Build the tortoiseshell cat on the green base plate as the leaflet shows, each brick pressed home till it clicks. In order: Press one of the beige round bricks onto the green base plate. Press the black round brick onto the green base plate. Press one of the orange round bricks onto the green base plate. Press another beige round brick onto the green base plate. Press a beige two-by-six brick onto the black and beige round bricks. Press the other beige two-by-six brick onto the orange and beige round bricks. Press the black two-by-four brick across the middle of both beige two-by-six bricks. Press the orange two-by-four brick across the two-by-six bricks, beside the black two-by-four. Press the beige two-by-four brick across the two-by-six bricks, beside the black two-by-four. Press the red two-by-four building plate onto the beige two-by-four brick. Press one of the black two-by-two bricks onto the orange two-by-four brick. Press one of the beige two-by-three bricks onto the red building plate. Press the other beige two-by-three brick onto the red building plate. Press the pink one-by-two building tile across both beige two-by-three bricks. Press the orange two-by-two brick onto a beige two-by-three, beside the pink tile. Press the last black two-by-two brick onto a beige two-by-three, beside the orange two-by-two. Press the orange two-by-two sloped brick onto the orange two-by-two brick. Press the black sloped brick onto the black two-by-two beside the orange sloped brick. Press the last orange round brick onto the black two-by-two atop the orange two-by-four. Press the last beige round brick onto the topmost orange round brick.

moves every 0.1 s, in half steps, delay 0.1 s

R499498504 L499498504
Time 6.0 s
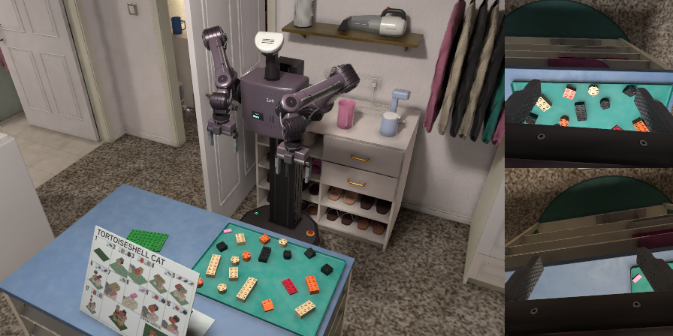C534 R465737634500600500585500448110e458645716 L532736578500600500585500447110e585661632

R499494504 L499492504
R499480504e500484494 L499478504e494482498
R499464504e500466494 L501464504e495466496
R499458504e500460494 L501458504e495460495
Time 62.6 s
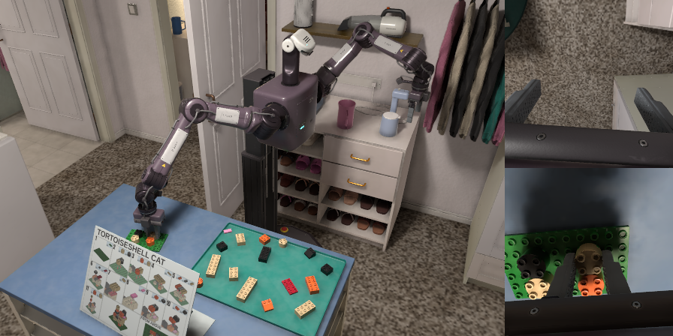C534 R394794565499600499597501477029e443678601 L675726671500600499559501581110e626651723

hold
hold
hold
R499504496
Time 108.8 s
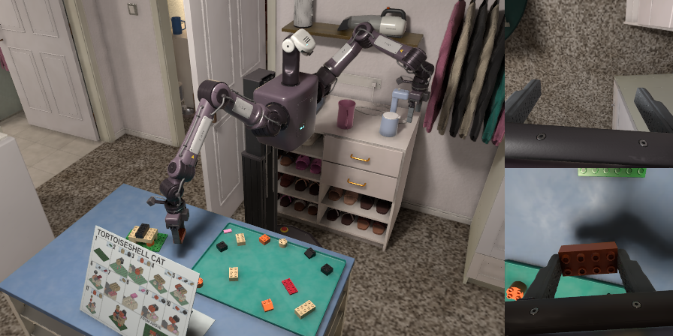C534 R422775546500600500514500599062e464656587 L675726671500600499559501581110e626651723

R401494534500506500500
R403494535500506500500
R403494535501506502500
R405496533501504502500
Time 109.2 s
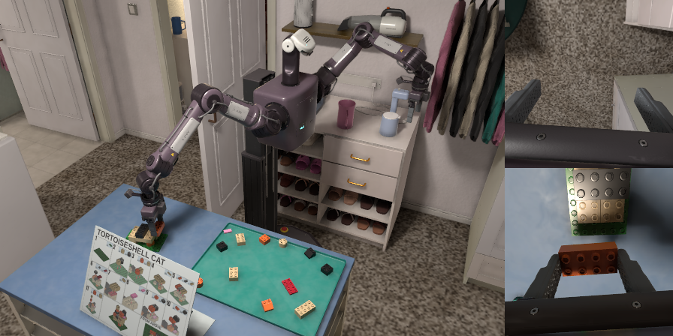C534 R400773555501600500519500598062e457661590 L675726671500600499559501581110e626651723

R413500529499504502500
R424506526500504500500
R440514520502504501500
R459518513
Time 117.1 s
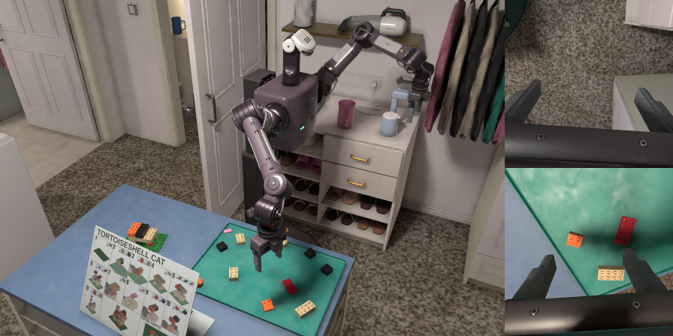C534 R507756488500600500577500564078e495665560 L675726671500600500559500581110e626651724

R585498443500510500500
R575502447498508499500
R563508454499508498500
R548514462501506498500
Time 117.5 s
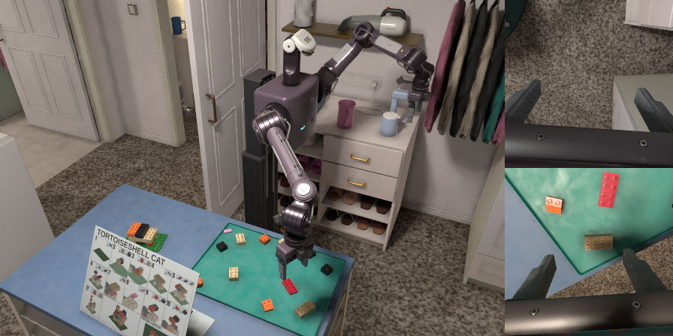C534 R528754476500600499582501558078e515676553 L675726671500600500559500581110e626651724

R530520473
R516522482
R508514486
hold
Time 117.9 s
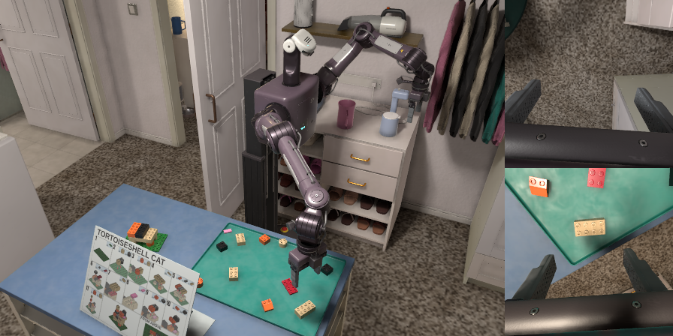C534 R533757473500600500583500556078e519681551 L675726671500600500559500581110e626651724

hold
R502506492
R502514492e485474510 L501510496e497510524
R501526490e487488511 L501524496e497524524
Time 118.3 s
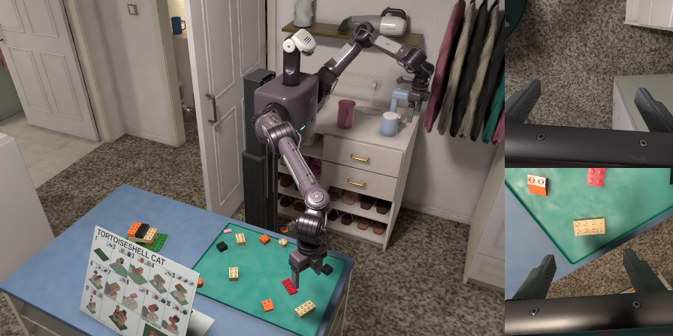C534 R533758473500600499583500556078e519681551 L675727671500600500559500581110e626652724

R501540490e487504511 L503538497e497538524
R503552490500502500500e487512509 L503548497e499546527
R503554490e487514509 L501552496e501548527
R503550490e487514509 L501548496e499546527
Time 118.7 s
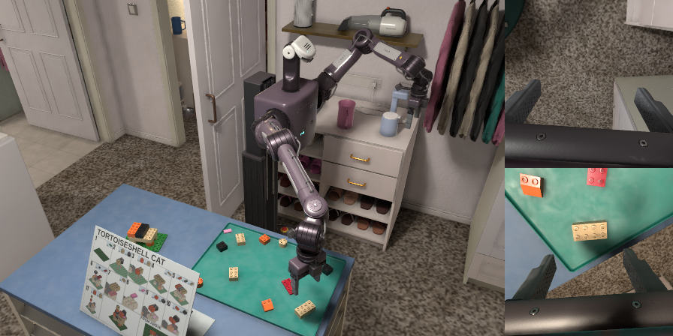C534 R533768473500600499583500556078e519690551 L675736671500600500559500581110e627661724

R502546492e487512509 L501542496e497544524
R502546492e487512509 L501542496e497542524
R502542492e487510509 L501540496e495542524
R503542490e489510509 L503540497e495542524
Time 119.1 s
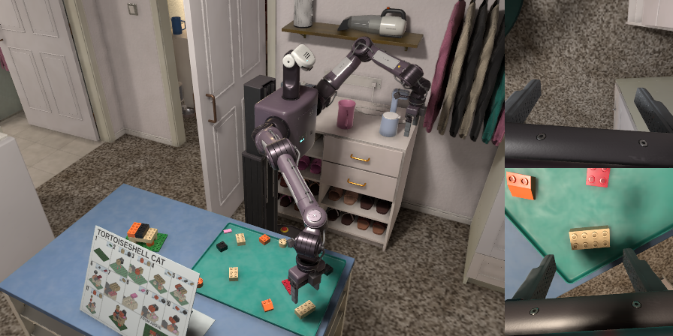C534 R533777473500600499583500556078e519699551 L675746671500600500559501581110e627670724

R503544490e489510509 L503540497e497542524
R502542492e489510509 L501540496e497540524
R502534492e488506511 L501530498e494538521
R502520492e490496512 L501516498e490526520
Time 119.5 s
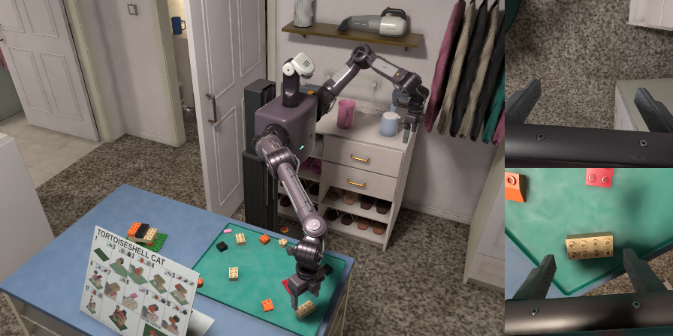C534 R533785473500600499583500556078e519707551 L675754671500600500559500581110e627678724

hold
hold
hold
L503504497
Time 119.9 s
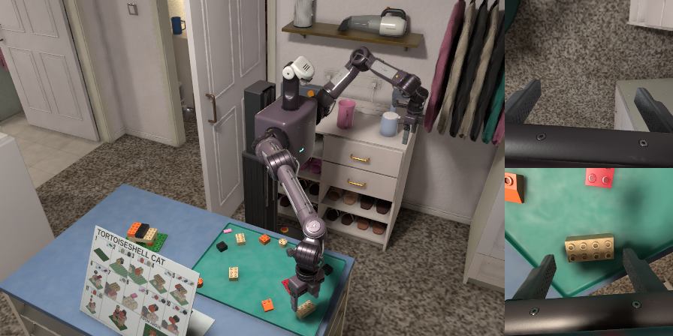C534 R533785473500600499583500556078e519708551 L675754671500600499559500581110e626679724

hold
R503516490502498501500
R503530490
R505538491
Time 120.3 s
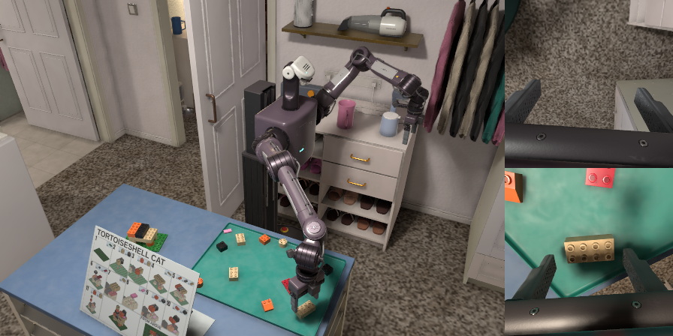C534 R533787473500600500582500557078e519709551 L675754671500600500559501581110e626679724

R505538491
R502532492
R502522492
R502514492
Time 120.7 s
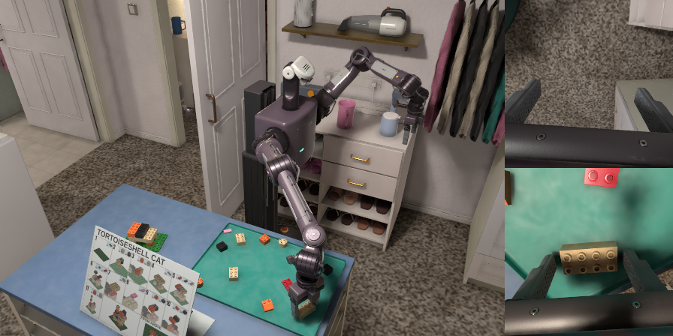C534 R534794473500600500582500557078e519712550 L675754671500600500559500581110e626679724

hold
hold
R503506490502500501460
R503506490502500501460
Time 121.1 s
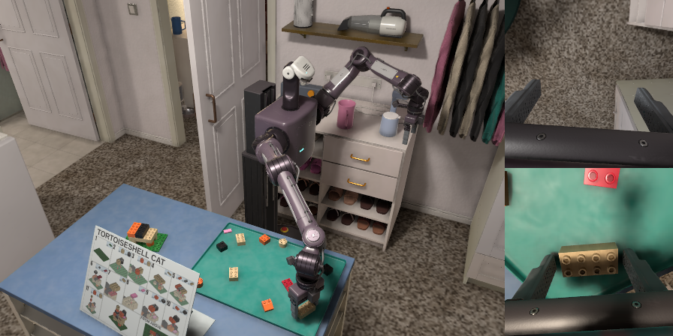C534 R534795473500600500582500557078e519713550 L675754671500600499559501581110e626679724

R503504490500500500460
R502504492
R500506492500500500460
R502506492500500500490
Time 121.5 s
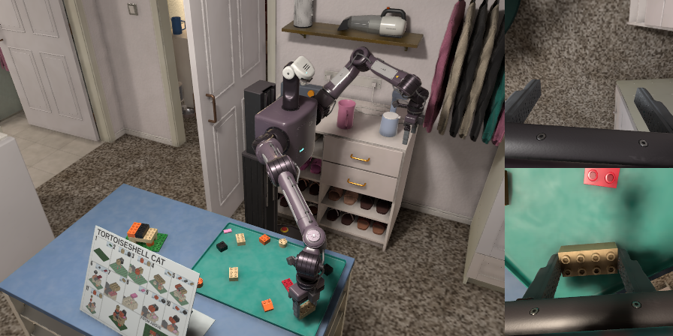C534 R534795473500600500582500557062e519713550 L675754671500600500559500581110e626679724

R502506492501500498490
R503506490501500498490
hold
hold
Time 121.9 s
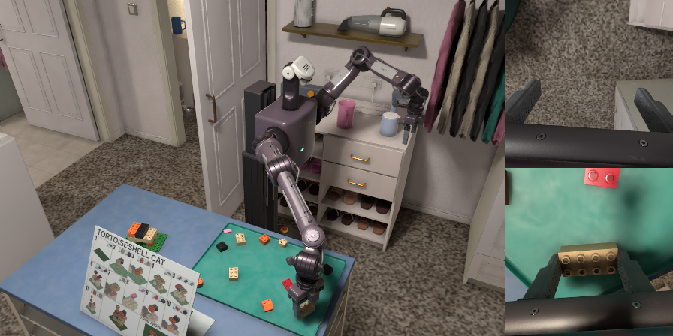C534 R534795473500600500582500557062e519713550 L675754671500600500559501581110e626679724

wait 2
R502504492 L501500496
R502496492e490460507 L501492496e497492524
R501480490e490446507 L501478496e497478524
R502466492e491436508 L501464498e498466522
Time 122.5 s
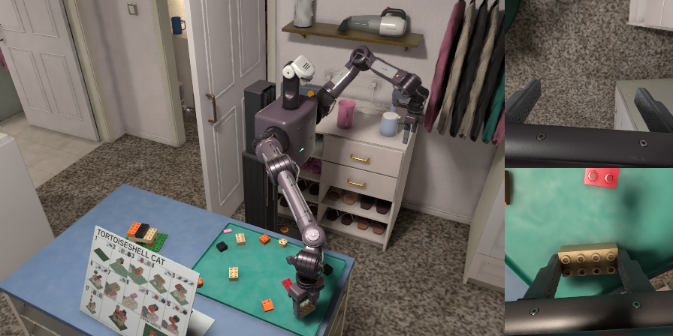C534 R534793473500600500582500557062e519712550 L675752671500600500559500581110e626678724

R502456492e491430508 L501452498e494460521
R503456490e491430508 L503454497e495460519
R503464490e491432508 L503462497e498462522
R502466492e490432507 L501462496e497462524
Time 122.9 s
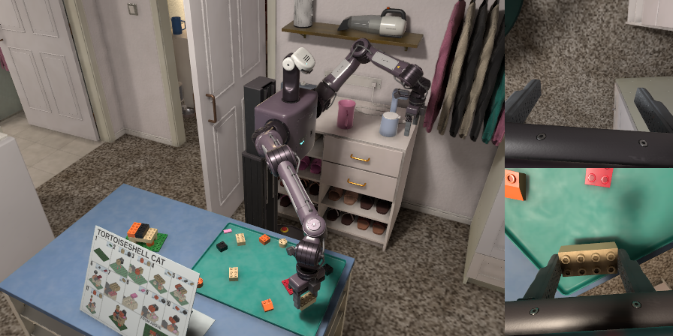C534 R534782473501600500582500557062e519703550 L675742671500600499559500581110e625669724

R503464490e490430507 L501460496e497462524
R501464490e490430507 L501460496e497462524
R500466492e490432507 L503464497e497462524
R502464492e490430507 L503462497e497462524
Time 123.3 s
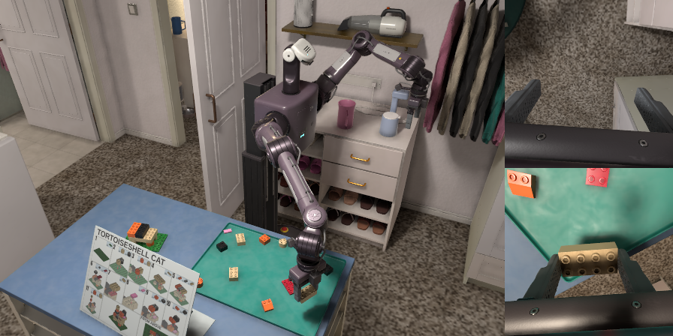C534 R534773473500600500582500557062e519693550 L675732671500600499559501581110e625660723

R503468490e490432507 L501466496e499464525
R503480490e490438506 L501478496e502470530
R503496490 L501492496
hold
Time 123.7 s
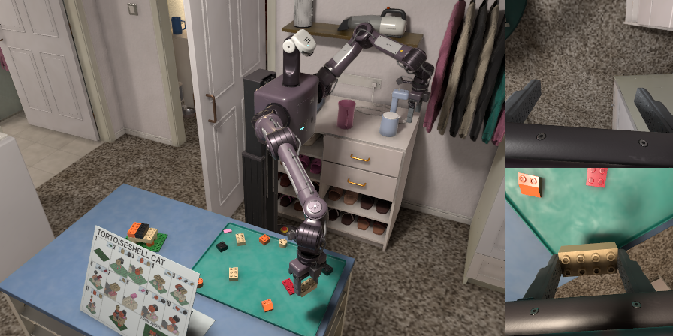C534 R534767473500600500582500557062e519685550 L675726671500600500559500581110e626651724

hold
L503498497
hold
R500504494
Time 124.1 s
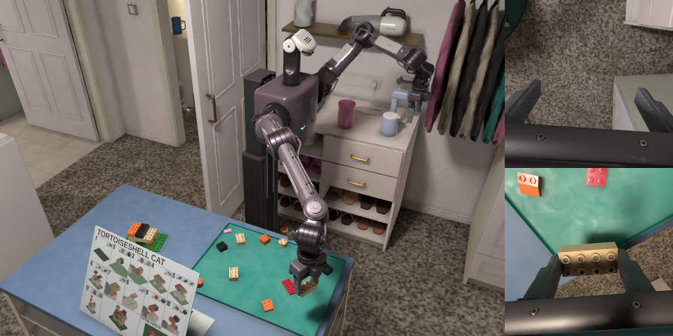C534 R534767473500600500582500557062e519685550 L675726671500600500559500581110e626651724

R490504499
R475504507500498500500
R454504522502494501500
R436504534502492501500
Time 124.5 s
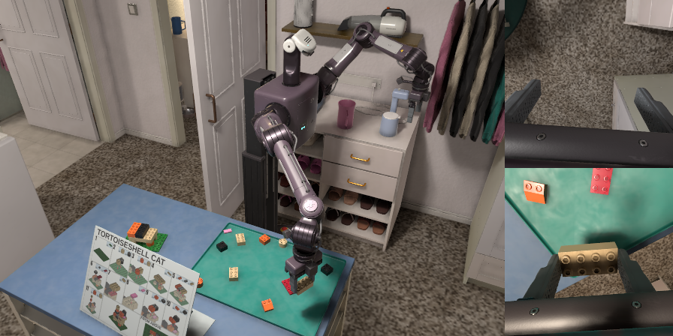C534 R530767475500600500581500558062e516682550 L675726671500600500559501581110e626651724

R424506541502492501500
R418508545502490501500
R417508549502488501500e404446545
R417508549502488501500e409450551
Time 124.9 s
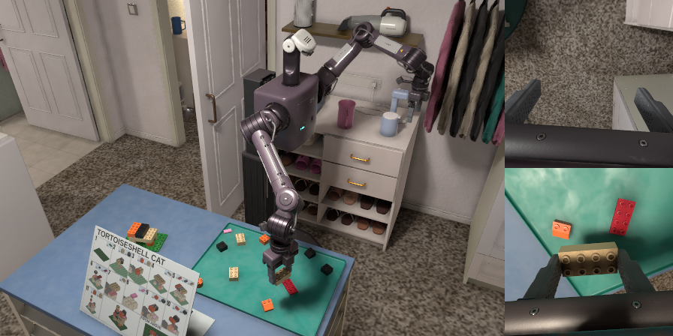C534 R509767488500600500576500565062e495671556 L675726671500600499559501581110e626651724

R415506549501488502500
R415506549502486501500
R416506547500486500500
R416506547500486500500e442456565
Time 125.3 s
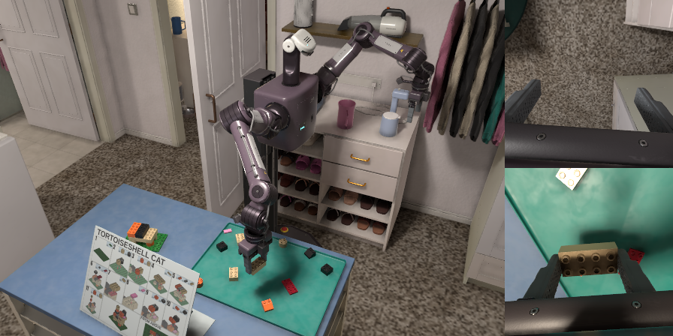C534 R490768500500600500569500573062e479666565 L675726671500600500559501581110e626651724

R415502549502486501500e456452567
R414502548502486501500e462456568
R414504546500486500500e466460567
R414504548499486502500
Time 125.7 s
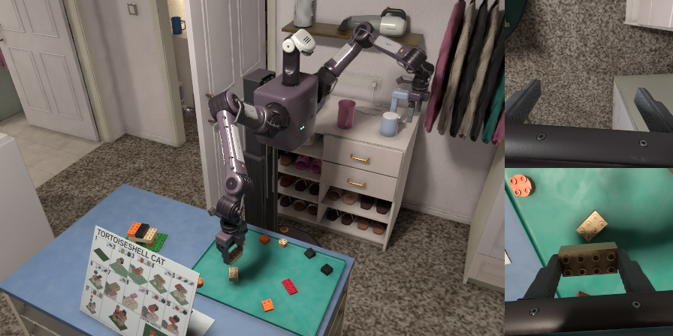C534 R473768511500600501561499579062e473661573 L675726671500600499559501581110e626651723

R414504548499486502500
R412506548502486501500
R412506548502486501500
R413504550500484500500
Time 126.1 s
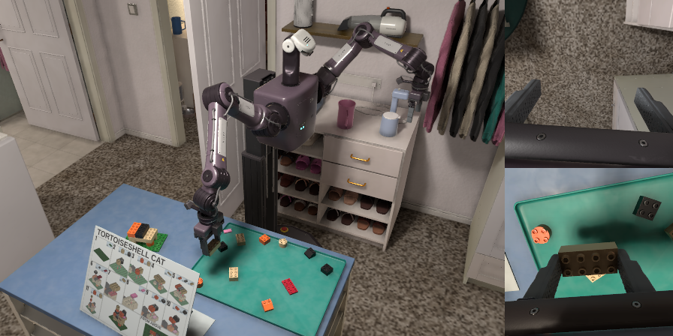C534 R451769525500600501551499586062e467657583 L675726671500600499559501581110e626651723

R413504550500486500500
R413504550501486502500
R412504548501486502500
R412504548500486500500e492484535
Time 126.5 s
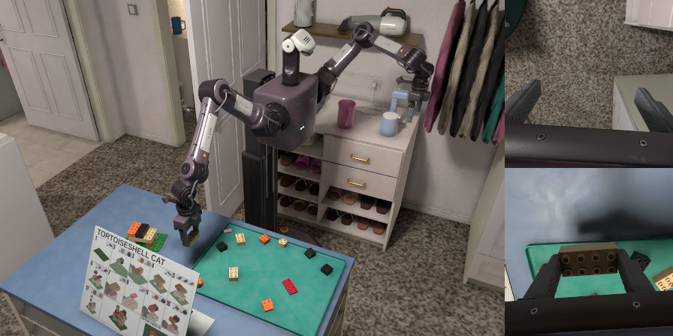C534 R432769537500600501541500591062e464655589 L675726671500600499559501581110e626651723

R413504550500486500500
R413504550499488502500
R413506550499488502500
R413506550502488501500
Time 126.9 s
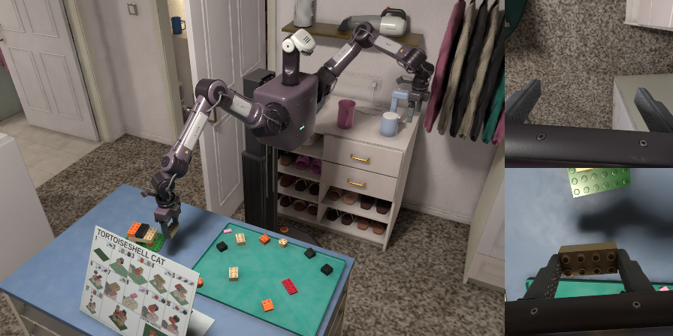C534 R415770547500600500533500595062e462656591 L675726671500600500559501581110e626651723

R418508545502490501500
R426512539500492500500
R441516533499494502500
R456520525501494502500
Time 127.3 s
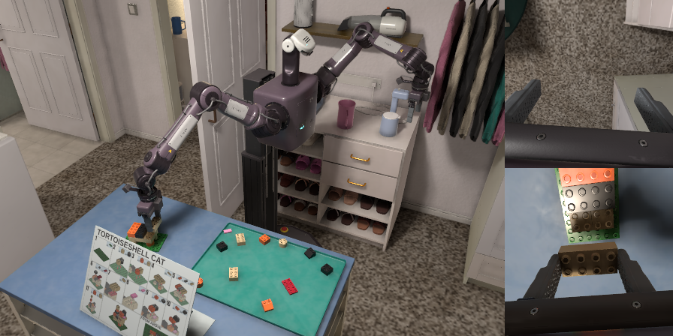C534 R397772559500600500525500597062e455662594 L675726671500600499559501581110e626651723

R471522513
R486520504
R494512500500500500500
hold
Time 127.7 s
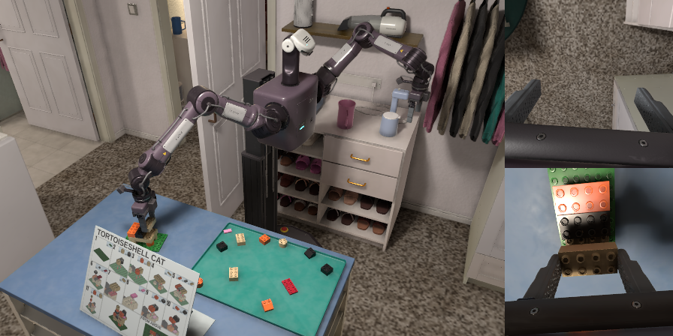C534 R393775561499600501523499597062e453665593 L675726671500600500559501581110e627651723

hold
hold
R500506494
R500512492498498499500
R500524494
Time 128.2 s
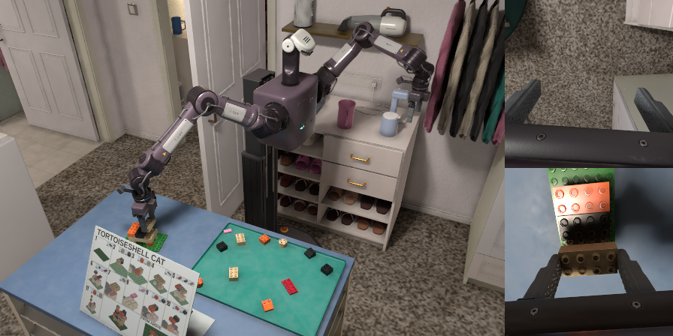C534 R393775561500600501523500597062e453665593 L675726671500600499559501581110e626651723

R499532496
R499530496
R499524498
R499518498
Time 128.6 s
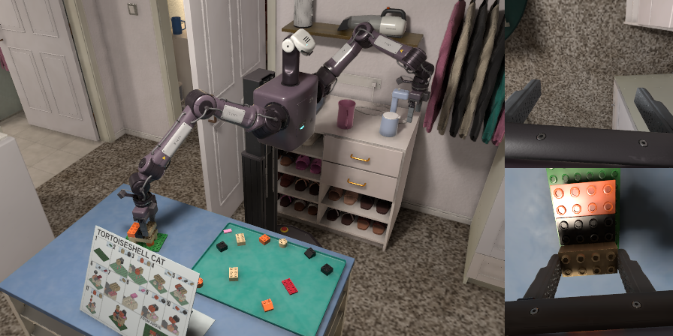C534 R393781561500600499522500597062e450669593 L675726671500600500559501581110e626651723

R499514498
R499510498
R499508498
hold
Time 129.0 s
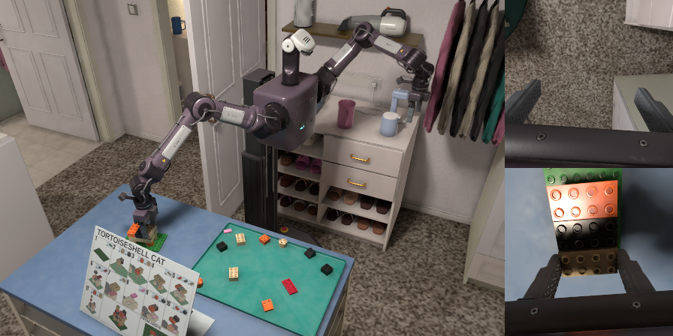C534 R392783561500600500522500597062e450670592 L675726671500600499559501581110e626651723

L501502496
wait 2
R501512496
R501518496
R501524496
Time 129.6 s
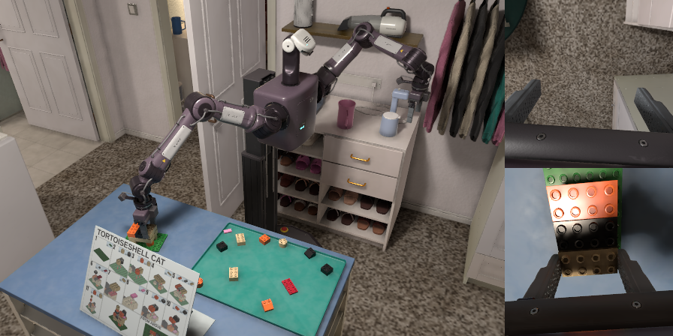C534 R392783561500600499523501597062e450670592 L675726671500600499559501581110e627651723

R501530496
R501534496502500499500
R503532497
R503534497
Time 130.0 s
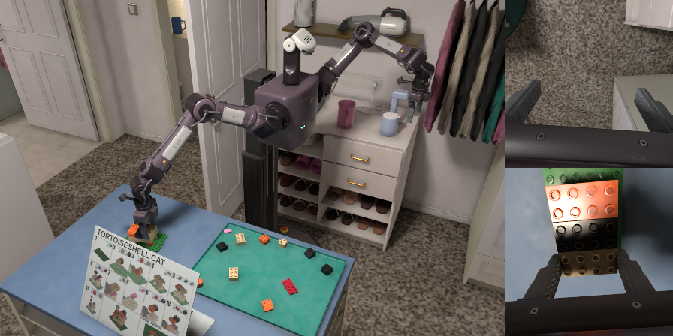C534 R392784561500600500523500597062e449672592 L675726671500600499559501581110e626651723

R503530497
R501520496
R501508496
R501506496
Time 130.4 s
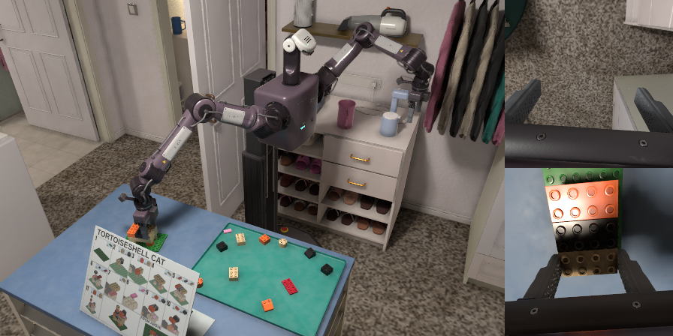C534 R392784561500600500523500597062e450671592 L675726671500600500559501581110e626651723

hold
R501504498
hold
R501504498501500498516
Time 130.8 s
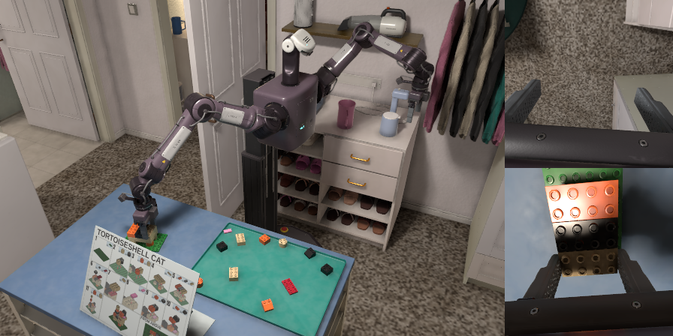C534 R392784561500600500523500597062e450671592 L675726671500600499559501581110e626651723

hold
hold
hold
R499502496
R499488496
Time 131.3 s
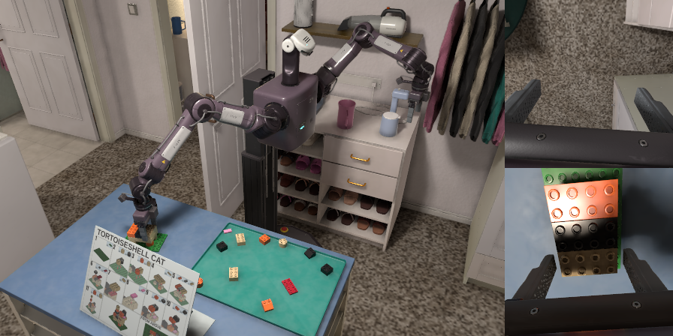C534 R392784561500600500523500597078e450671592 L675726671500600499559501581110e626651723

R501474496
R512466493
R527466485500496500500
R549474472500494500500
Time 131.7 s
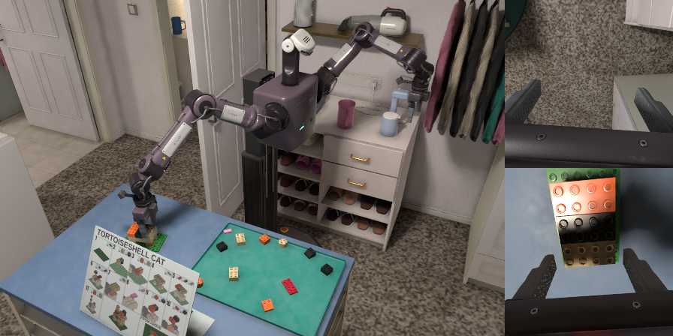C534 R394779560500600500523500597078e451667593 L675726671500600500559500581110e627651723

R571486462502492501500
R585498456502490501500
R593504452500488500500
R593508452500488500500
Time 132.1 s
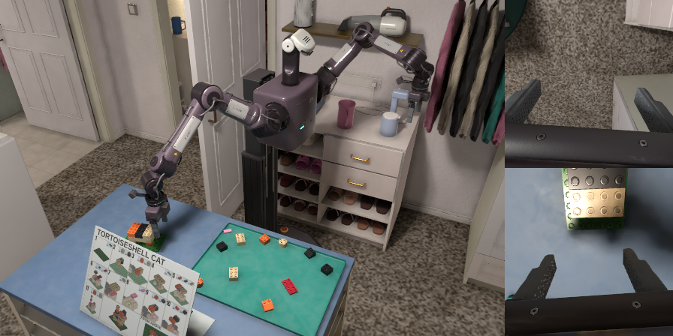C534 R408775553500600500517500599078e458659592 L675726671500600500559500581110e627651723

R592508453500488500500e531470501
R592510453501486498500e530472498
R592510453501486498500
R592510453500486500500
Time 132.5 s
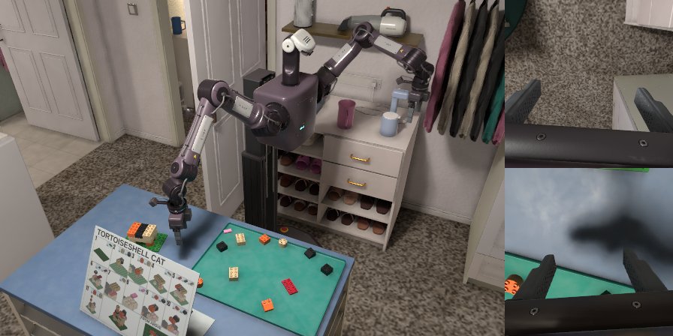C534 R432776542500600500505500600078e466655587 L675726671500600500559500581110e626651723

R590508453500486500500
R593508452500486500500
R593510452500486500500
R592510453500486500500
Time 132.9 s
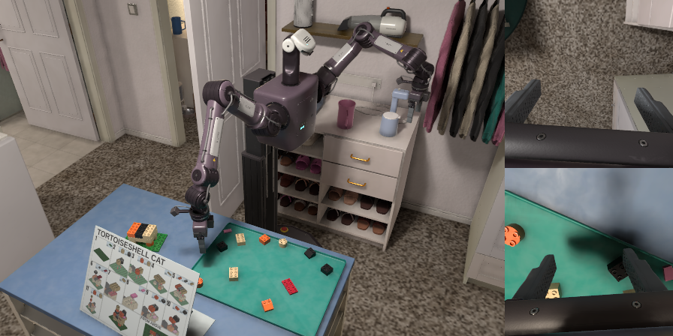C534 R450777533500600500496500600078e469655583 L675726671500600500559500581110e626651723

R591508451500486500500
R593508452500484500500
R593510452500484500500
R593510452500486500500e525498484
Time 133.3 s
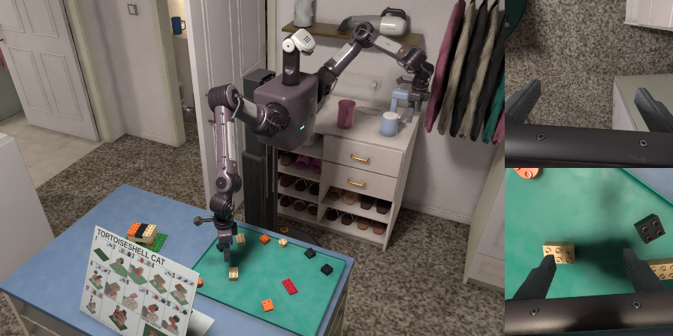C534 R473778523500600500483500599078e474658575 L675726671500600500559500581110e626651723

R593510452500486500500e528500481
R593508452500486500500e528502481
R595508450501488498500e531504480
R595510450501488498500
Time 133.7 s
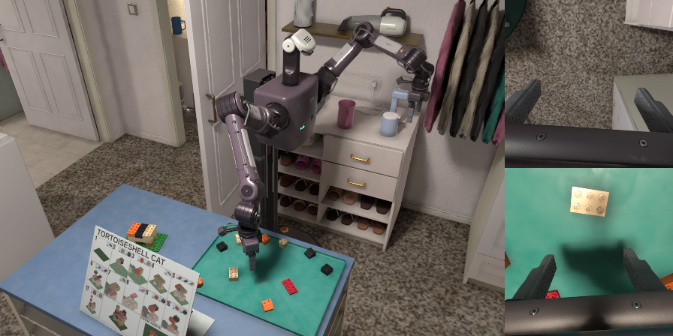C534 R494780513500600500473500596078e482663566 L675726671500600500559500581110e626651723

R593510452500488500500
R588512454500488500500
R580516458500490500500
R567520463500494500500
